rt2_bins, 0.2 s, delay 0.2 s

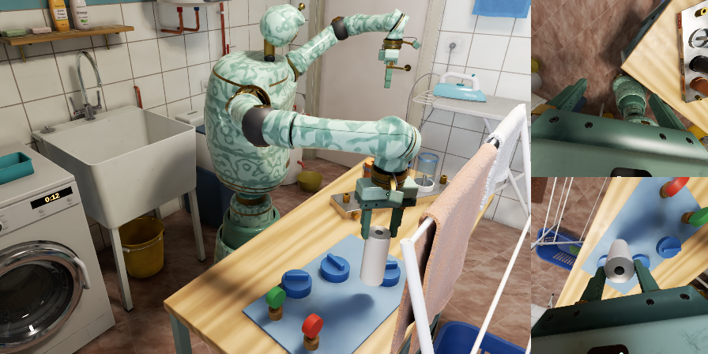R 490 -591 1053, 0 0 -100, -93 -36 0, 51. L 484 245 1168, 0 0 -100, 0 -100 0, 110. Base. Camera 447 -1286 1539, -25 84 -47, 96 28 -1

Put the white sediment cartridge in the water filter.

0 128 128 128 128 128 128 159 128 128 128 128 128 128 0 144 163 123
